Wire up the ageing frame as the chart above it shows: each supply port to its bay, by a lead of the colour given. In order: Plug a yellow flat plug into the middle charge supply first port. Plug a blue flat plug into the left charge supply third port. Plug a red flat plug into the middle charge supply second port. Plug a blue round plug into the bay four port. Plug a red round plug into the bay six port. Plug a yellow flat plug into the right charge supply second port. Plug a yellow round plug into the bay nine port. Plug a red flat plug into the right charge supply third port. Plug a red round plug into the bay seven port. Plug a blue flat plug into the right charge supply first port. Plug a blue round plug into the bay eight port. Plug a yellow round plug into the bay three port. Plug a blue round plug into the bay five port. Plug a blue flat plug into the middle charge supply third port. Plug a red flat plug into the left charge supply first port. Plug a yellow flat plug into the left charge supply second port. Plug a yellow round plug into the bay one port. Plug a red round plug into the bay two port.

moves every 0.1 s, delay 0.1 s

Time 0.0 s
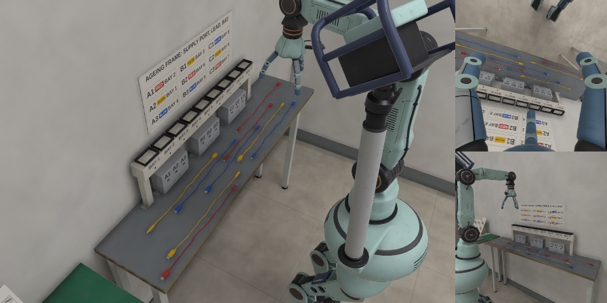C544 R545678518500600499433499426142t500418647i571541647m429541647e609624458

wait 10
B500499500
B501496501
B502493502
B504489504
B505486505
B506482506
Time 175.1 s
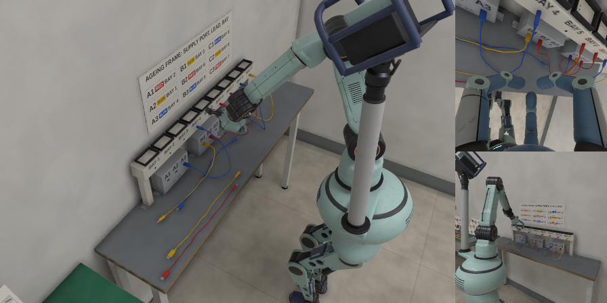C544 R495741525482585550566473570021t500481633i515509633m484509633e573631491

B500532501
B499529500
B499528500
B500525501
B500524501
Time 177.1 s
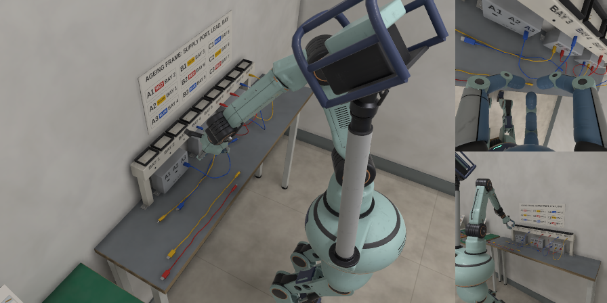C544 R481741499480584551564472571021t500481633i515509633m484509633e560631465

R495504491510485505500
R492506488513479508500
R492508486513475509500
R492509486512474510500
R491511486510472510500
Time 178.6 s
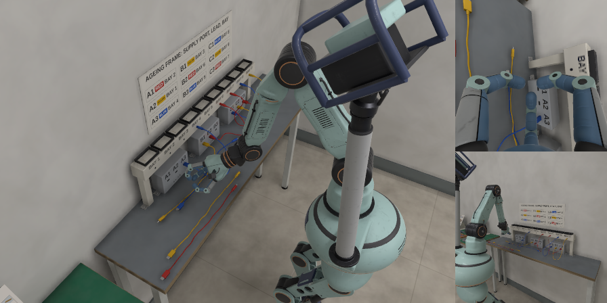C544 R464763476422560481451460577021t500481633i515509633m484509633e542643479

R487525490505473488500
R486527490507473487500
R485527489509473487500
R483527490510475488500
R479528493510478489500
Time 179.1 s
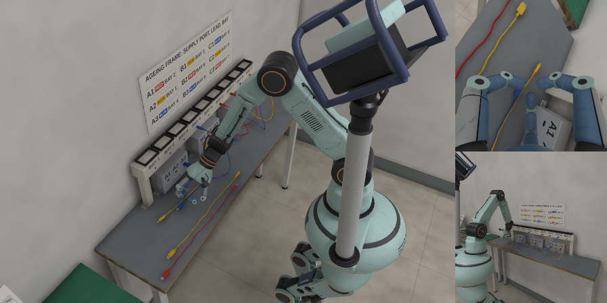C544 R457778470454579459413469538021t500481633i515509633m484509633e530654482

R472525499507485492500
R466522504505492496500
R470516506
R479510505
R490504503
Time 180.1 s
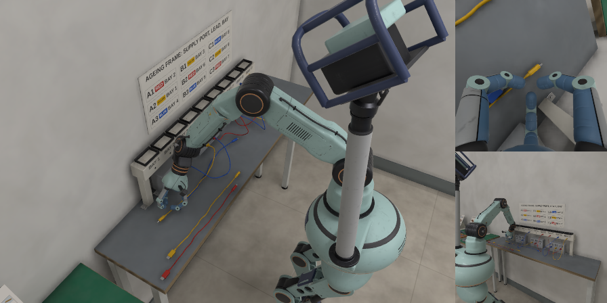C544 R442789471467585459406474522021t500481633i515509633m484509633e518669482

R490516488500501500500
R491520489
R495518494
R498511498
R500507499t500505500i496497500m505497500
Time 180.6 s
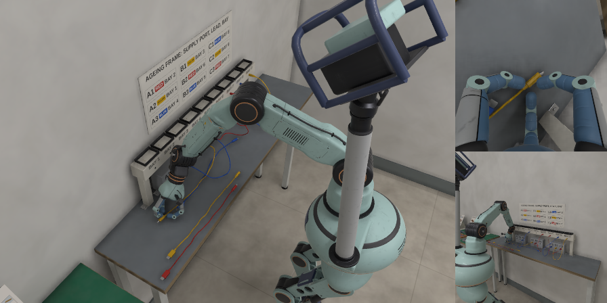C544 R438798467467585459406474523021t500481633i515509633m484509633e513676480

R500504500
R500504500t500505500i496497500
R499505500t500504500i495498500m505497499
R499505500t500504500i495498500m505497499
Rt500504500i499500500m501500500
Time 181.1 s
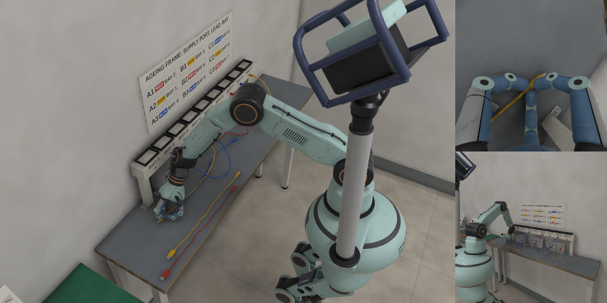C544 R438799467466585459406474523009t500488632i512506633m489506633e513677480

R500504500t500504500
R500501500t500503498i494497497m506497496
R500497499
R499493499
R500490500t500503497i496498498m505496496
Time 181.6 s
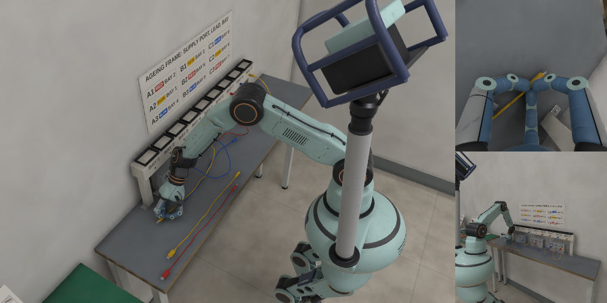C544 R438797467466585459406474523004t500490632i508504631m491506632e514676480

R500488500t500504497m506496496
R500489500
R500493500t500505497i497498499m507495495
Rt500505497i496498498m507494495
Rt500506496i495497497m508494494
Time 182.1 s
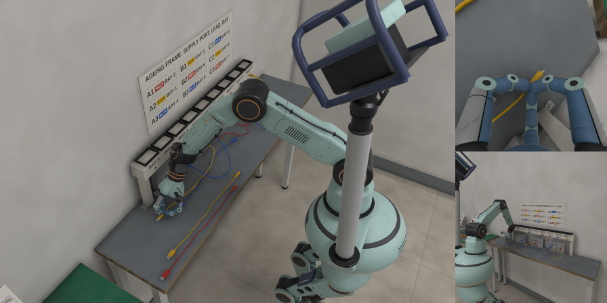C544 R438793467466585459406474523001t500490632i506503630m492506632e515673480

Rt500507496i495497496m509493493
hold
R501499500t500508495i493497495m511493491
R506496497
R512492495500501500500t500509494i492496494m512491490
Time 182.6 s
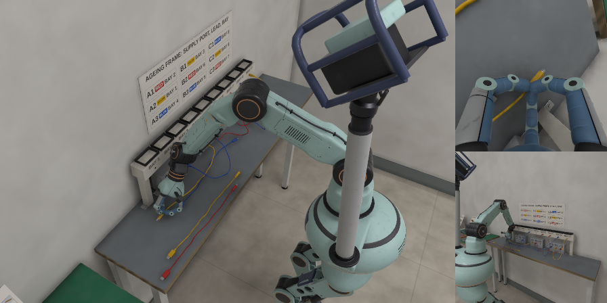C544 R439792467466585459406474523001t500491632i506503630m493506633e516672480

R520485496499505501500
R525479500497509503500t500510493i491495493m513491489
R525478513496516506500i490494492m514490488
R522480527495523508500
R521480534495527509500
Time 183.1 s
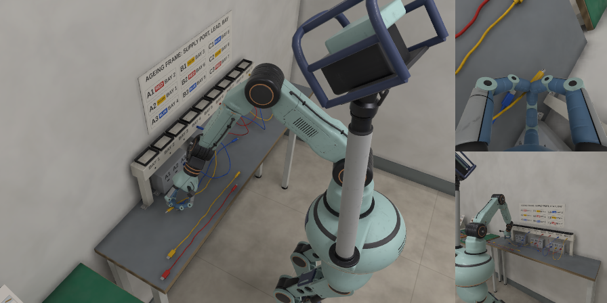C544 R451781472449579466418468547001t500491632i506503630m493506633e527657481

R519480537497528510500t500512492i488493491m516489486
R518480537500529508500t500513490i487493489m517489484
R518480537501530506500m518488484
R518479537502530505500t500514489i486492487m519488482
R516479537503530502500t500515489i485492487m519487482
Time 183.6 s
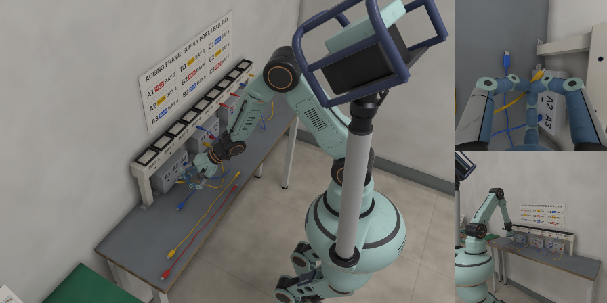C544 R461770493429570500460459582000t500491633i505503630m493506633e539645481

R515479537503530500500t500515488i485491486m519487481
R515478537502530498500
R514480536501528497500
R511481533500526496500
R503485528500521497500
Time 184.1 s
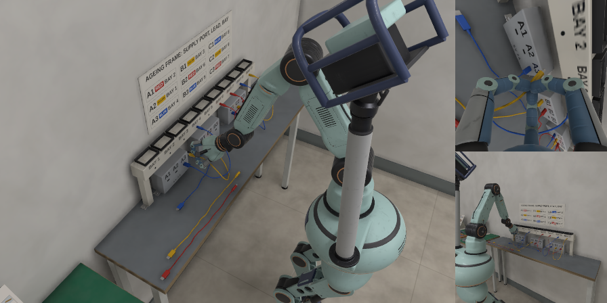C544 R470759515442572538504457590000t500491633i505503630m493506634e549638477

R494490522500514498500
R490495516500508498500
R491498509t500513491i487493490m517489485
R494499504t500511492i489494492m515490487
hold
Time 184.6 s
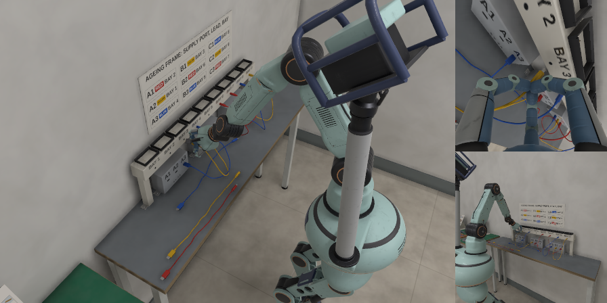C544 R467756522450574545515457589000t500491633i505503631m493506634e548639477

Ri489493491
hold
hold
R497500502
R494499505
R493499506500501499500
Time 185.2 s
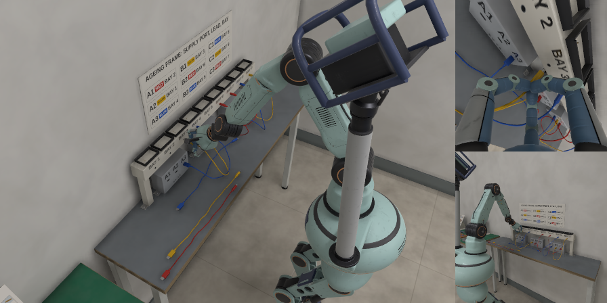C544 R466756523450574545515457589000t500491633i505503631m493506634e547639477

R493499504
R494500503500500500500
R494500504
R493500504
R492499504t500513490i487493489m517488484
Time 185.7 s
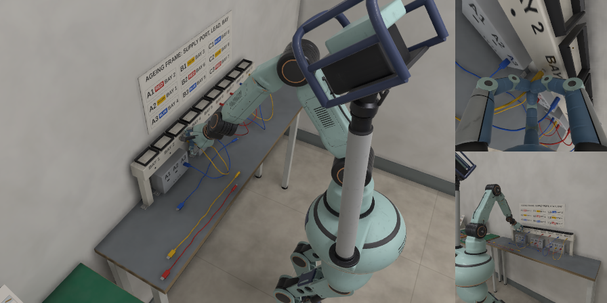C544 R463756525451574545516457589000t500491633i505503631m493506634e545640478

R492499505t500514489i486492487m519488482
R492499505t500516487i484491485m521487480
R496500502
R502501499
R503500498
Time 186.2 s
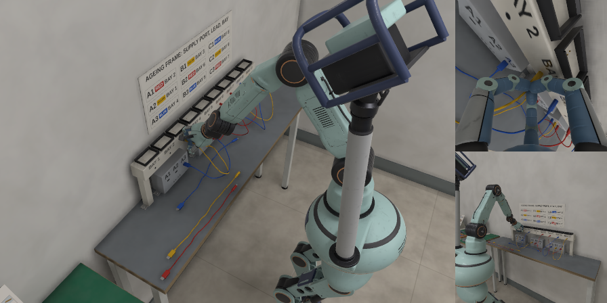C544 R462756526450574545516457589000t500491633i505503631m493506634e545641479

R503500498t500514489i485492487m519488482
Rt500516488i484491485m520487480
hold
hold
Rt500511490i488493488m516488484
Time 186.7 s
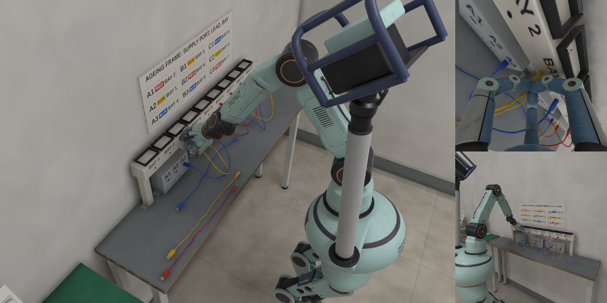C544 R462756525450574545516457589000t500492634i505504631m493506634e545641479

R501499499t500500496i499499496m504495492
Rt500491500i509505500m493501497
Rt500489501i510506502m490503499
Rt500489501m489504500
Rt500495500i505503502m494503501
Rt500499499
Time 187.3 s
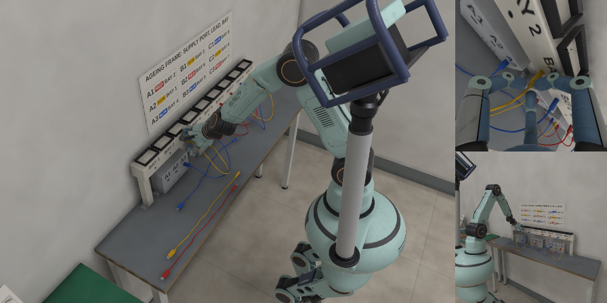C544 R462756525450574545516457589020t500481633i514508632m484509632e545640478

Rm501500500
Rt500501500
Rt500501500
R501499499
R502497498
R503491497
R505483496
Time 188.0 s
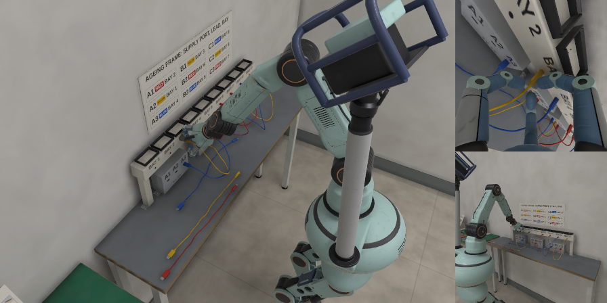C544 R463755525450574545516457589021t500482633i516509633m484509632e546640478

R508472496
R510463496499502501500
R515463503498507502500
R521468513498511503500
R525478523497516504500
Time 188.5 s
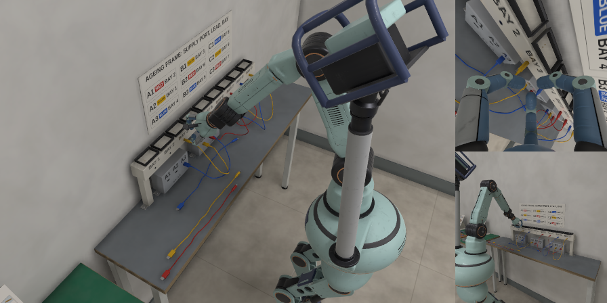C544 R469737524452574547523459588020t500482633i516509633m484509632e561631473

R528487529496520505500
R530497531495522505500
R530504531495522503500
R530513530495522501500
R530523530495522500500
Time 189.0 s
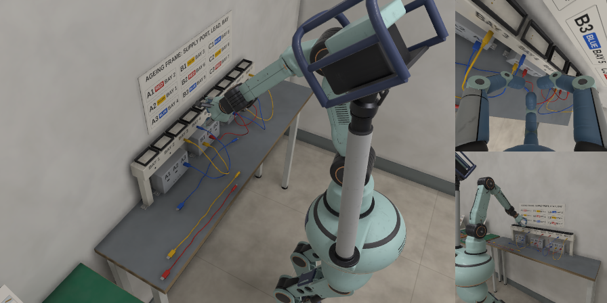C544 R485734540466575557557469576020t500482633i516509633m484509632e565630474

R529532529495523499500
R528539527494522498500
R526547526493522497500
R524552525494522497500
R519555523495519497500
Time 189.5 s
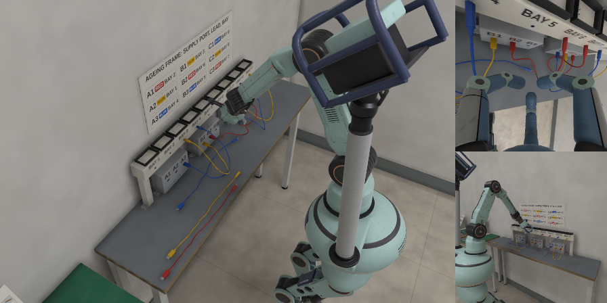C544 R502756555493582556583474549020t500482633i516509633m484509632e552639488

R514556521497515498500
R509554517498509499500
R503547512499504499500
R501536508
R500526505
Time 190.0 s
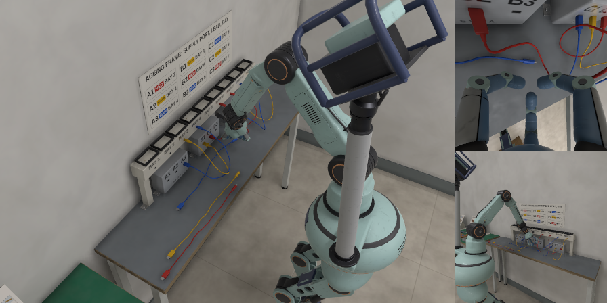C544 R508784565507585552591473532020t500482633i516509633m484509632e538657502

R500514502
R500504500
hold
R500500500
hold
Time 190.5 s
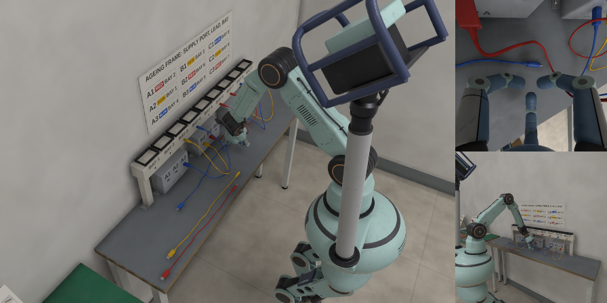C544 R509789566506585553591473532020t500482633i516509633m484509632e536660504

R500507502500497500500
R499515505500495500500
R496516508500496500500
R493511510
R492507509
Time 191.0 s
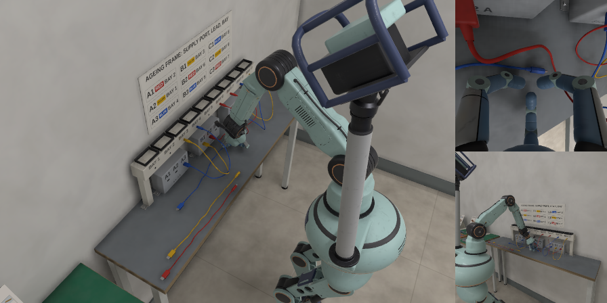C544 R507795569504585553589473537020t500482633i516509633m484509632e534665507

R493505506
R496504504
R499505502
R500504500
R501502499
